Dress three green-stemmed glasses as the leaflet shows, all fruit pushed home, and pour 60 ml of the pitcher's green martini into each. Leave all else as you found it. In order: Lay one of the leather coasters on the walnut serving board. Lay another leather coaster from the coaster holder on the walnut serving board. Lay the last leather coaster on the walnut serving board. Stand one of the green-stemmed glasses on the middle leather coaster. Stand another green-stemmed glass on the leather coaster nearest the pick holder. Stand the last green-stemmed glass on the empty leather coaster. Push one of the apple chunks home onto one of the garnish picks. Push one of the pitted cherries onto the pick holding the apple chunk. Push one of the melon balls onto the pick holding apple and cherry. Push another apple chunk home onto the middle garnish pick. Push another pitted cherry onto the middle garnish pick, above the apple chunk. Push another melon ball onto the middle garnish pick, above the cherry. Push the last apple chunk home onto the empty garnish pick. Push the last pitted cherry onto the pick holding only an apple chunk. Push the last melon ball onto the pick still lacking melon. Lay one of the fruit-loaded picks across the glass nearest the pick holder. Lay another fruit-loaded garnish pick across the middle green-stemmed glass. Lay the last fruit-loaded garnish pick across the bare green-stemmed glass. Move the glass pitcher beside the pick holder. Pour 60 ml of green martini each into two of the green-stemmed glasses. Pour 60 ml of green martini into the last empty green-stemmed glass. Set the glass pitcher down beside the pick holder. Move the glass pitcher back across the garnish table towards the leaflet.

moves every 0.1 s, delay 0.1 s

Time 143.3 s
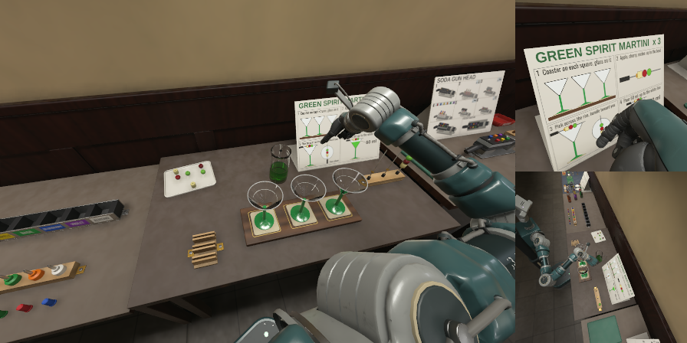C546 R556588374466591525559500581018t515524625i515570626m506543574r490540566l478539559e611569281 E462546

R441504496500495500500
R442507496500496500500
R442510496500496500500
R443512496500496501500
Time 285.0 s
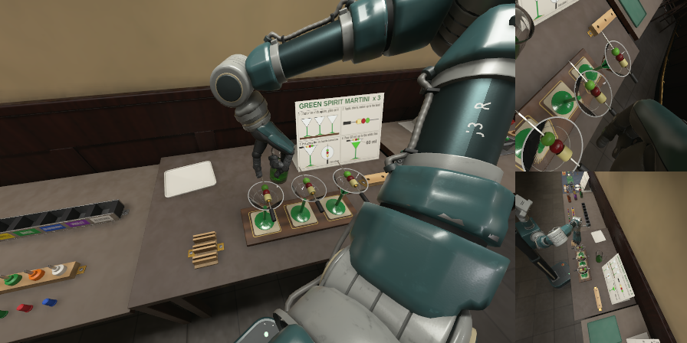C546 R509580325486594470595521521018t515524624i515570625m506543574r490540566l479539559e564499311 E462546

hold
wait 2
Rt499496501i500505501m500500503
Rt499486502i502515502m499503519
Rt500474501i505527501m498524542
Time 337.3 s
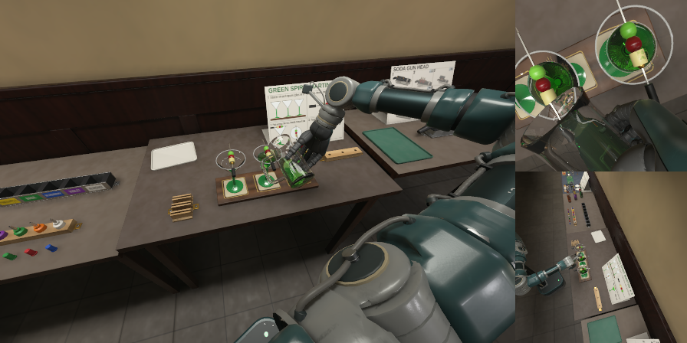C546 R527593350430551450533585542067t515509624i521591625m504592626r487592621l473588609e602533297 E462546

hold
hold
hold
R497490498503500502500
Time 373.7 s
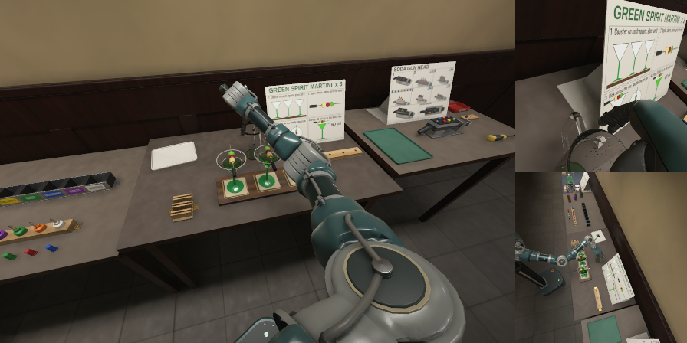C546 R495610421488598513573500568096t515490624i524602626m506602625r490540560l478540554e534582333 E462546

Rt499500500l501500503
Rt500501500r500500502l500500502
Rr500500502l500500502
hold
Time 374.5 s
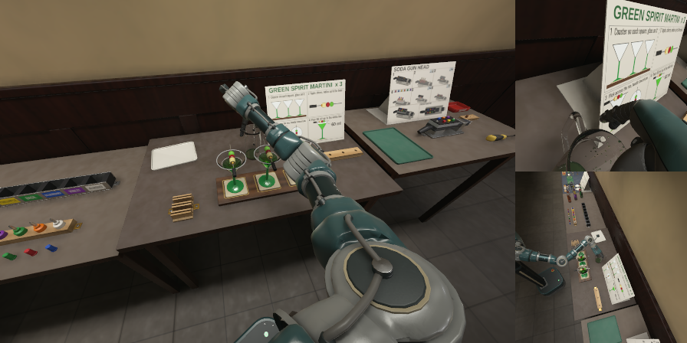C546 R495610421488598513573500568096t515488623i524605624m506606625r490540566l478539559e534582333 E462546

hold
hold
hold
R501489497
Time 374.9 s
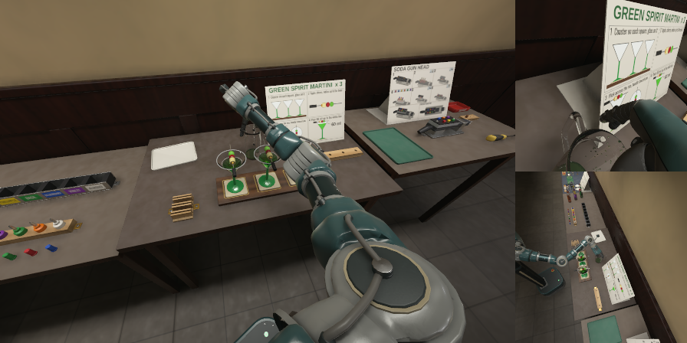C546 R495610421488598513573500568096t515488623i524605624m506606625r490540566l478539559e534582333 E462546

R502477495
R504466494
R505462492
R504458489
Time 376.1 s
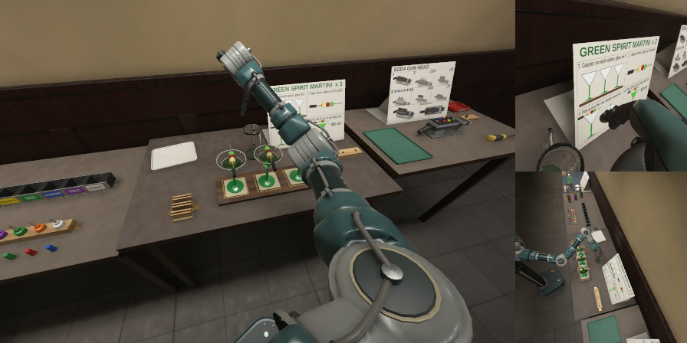C546 R498583414488598513573500568096t515488623i524605624m506606625r490540566l478539559e536573336 E462546

hold
hold
hold
hold
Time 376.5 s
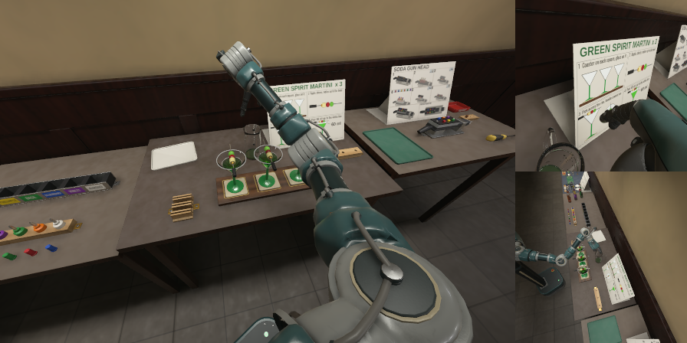C546 R498583414488598513573500568096t515488623i524605624m506606625r490540566l478539559e536573336 E462546

hold
hold
hold
hold
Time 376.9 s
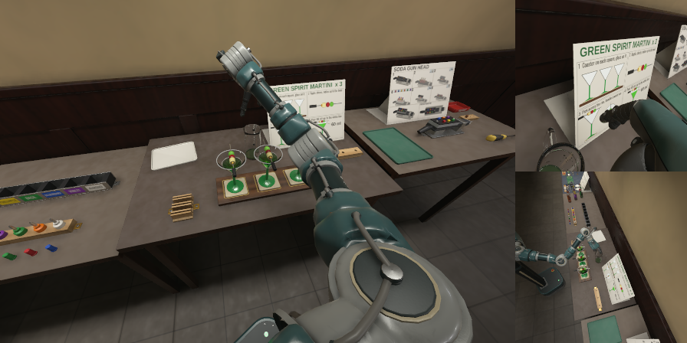C546 R498583414488598513573500568096t515488623i524605624m506606625r490540566l478539559e536573336 E462546

hold
hold
hold
hold
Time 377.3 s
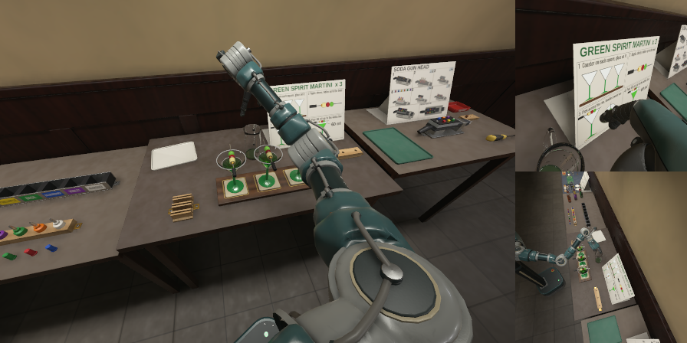C546 R498583414488598513573500568096t515488623i524605624m506606625r490540566l478539559e536573336 E462546

hold
hold
hold
hold
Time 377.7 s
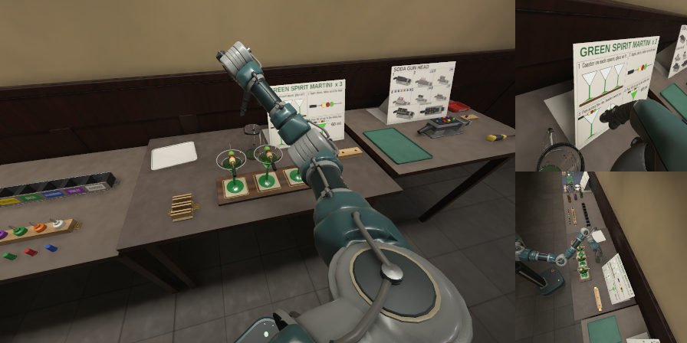C546 R498583414488598513573500568096t515488623i524605624m506606625r490540566l478539559e536573336 E462546

hold
hold
hold
hold
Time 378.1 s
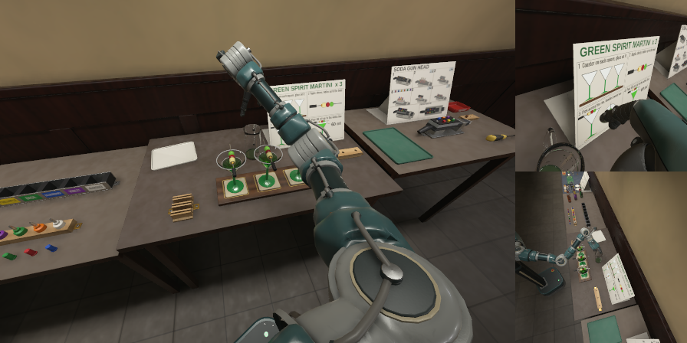C546 R498583414488598513573500568096t515488623i524605624m506606625r490540566l478539559e536573336 E462546

hold
hold
hold
hold
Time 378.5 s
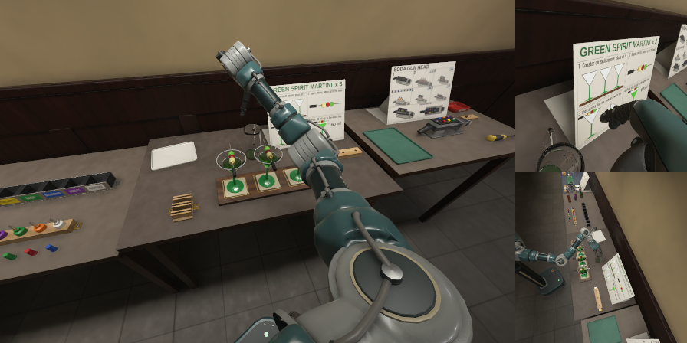C546 R498583414488598513573500568096t515488623i524605624m506606625r490540566l478539559e536573336 E462546

hold
hold
hold
hold
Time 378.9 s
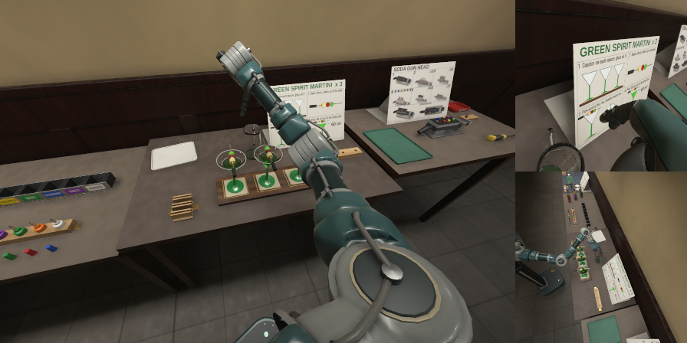C546 R498583414488598513573500568096t515488623i524605624m506606625r490540566l478539559e536573336 E462546

hold
R511493494501500501500
R524487489501499502500e528500497
R538481484502498503500
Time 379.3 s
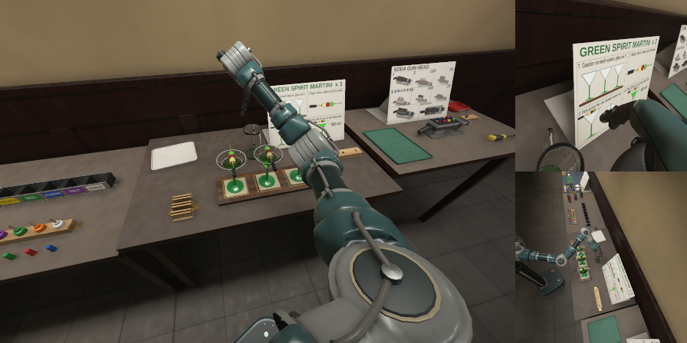C546 R499582414488598513573500568096t515488623i524605624m506606625r490540566l478539559e538573336 E462546

R545478481503497503500
R547476480503497503500
R547477480502497503500
R547478481502497503500
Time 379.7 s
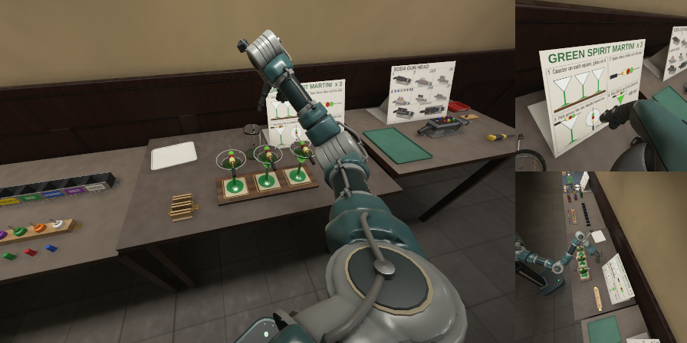C546 R516574407483597517571500571096t515488623i524605624m506606625r490540566l478539559e556573333 E462546

R548480481503497503500
R549482480503497503500e552488475
R547484480502497503500
R538487483502498503500
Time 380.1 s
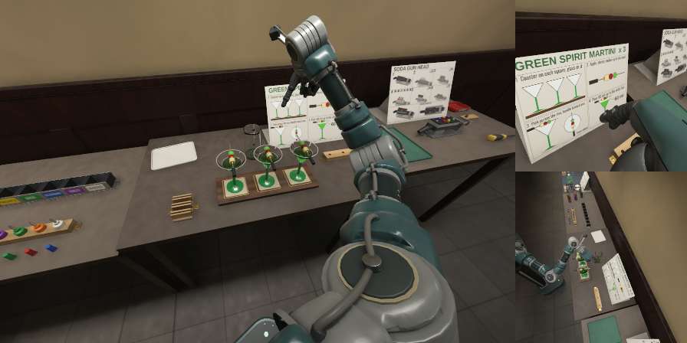C546 R536566400478596519568500574096t515488623i524605624m506606625r490540566l478539559e575570325 E462546

R527491488502498502500e535481475
R520494491e528482478
R518493491501499501500e518493484
R521493490501498502500e507513491
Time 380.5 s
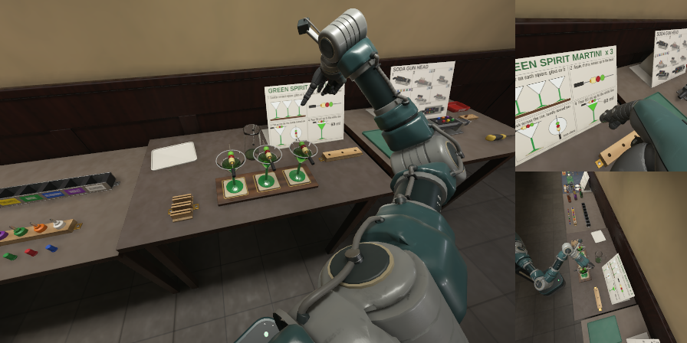C546 R548562396475594521566500576096t515488623i524605624m506606625r490540566l478539559e590563315 E462546

R530494487502498502500
R538495484502498502500
R545494481502498503500
R549494480503498503500
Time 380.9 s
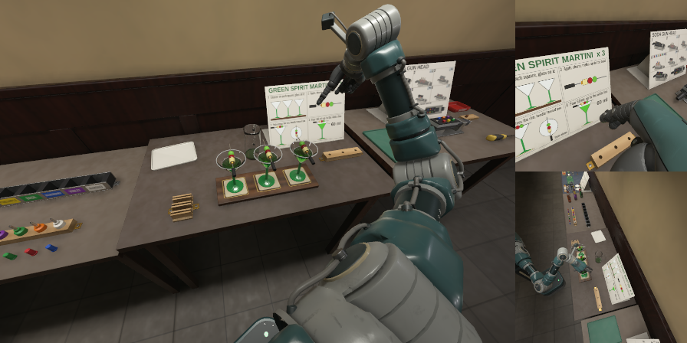C546 R560560391471593523563501578096t515488623i524605624m506606625r490540566l478539559e591573312 E462546

R546495481503498503500
R538496483502498502500
R524496489
R510498495
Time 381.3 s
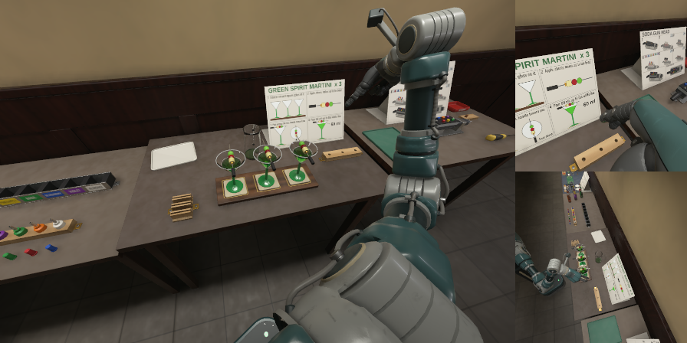C546 R577557385466591525560500580096t515488623i524605624m506606625r490540566l478539559e589583309 E462546

hold
hold
hold
R500499498
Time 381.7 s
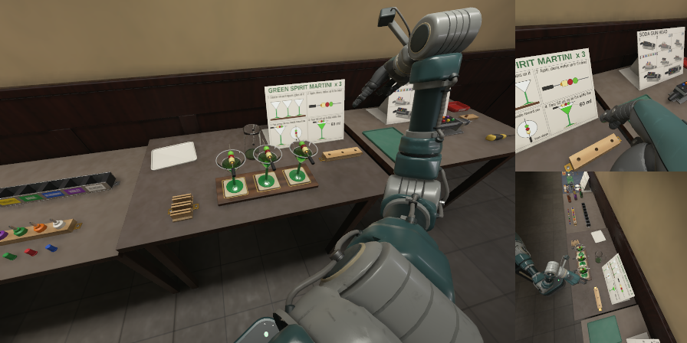C546 R580557384466591525560500580096t515488623i524605624m506606625r490540566l478539559e589584309 E462546

hold
hold
hold
hold
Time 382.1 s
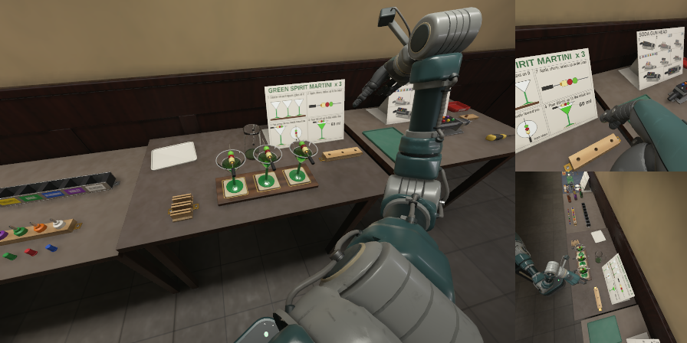C546 R580557384466591525560500580096t515488623i524605624m506606625r490540566l478539559e589584309 E462546

hold
hold
hold
hold
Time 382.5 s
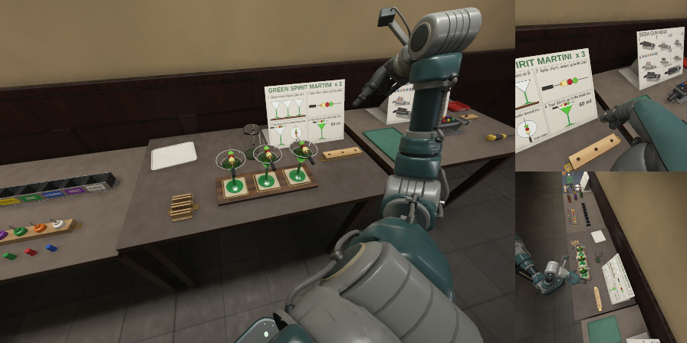C546 R580557384466591525560500580096t515488623i524605624m506606625r490540566l478539559e589584309 E462546

hold
hold
hold
hold
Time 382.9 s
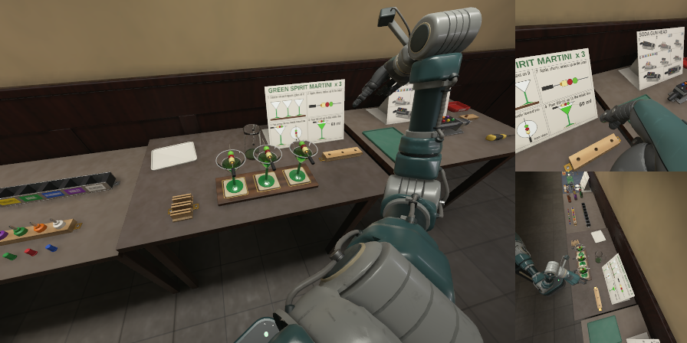C546 R580557384466591525560500580096t515488623i524605624m506606625r490540566l478539559e589584309 E462546

hold
hold
hold
hold
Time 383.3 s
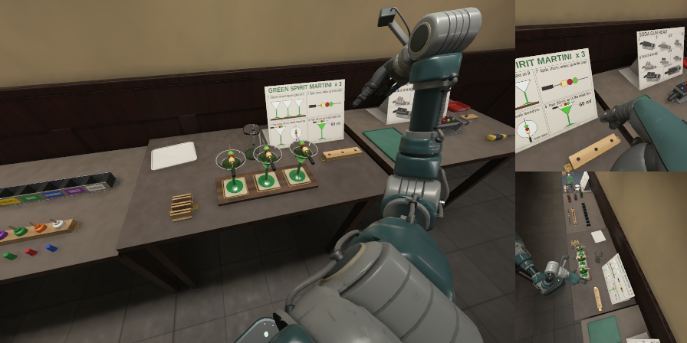C546 R580557384466591525560500580096t515488623i524605624m506606625r490540566l478539559e589584309 E462546

done
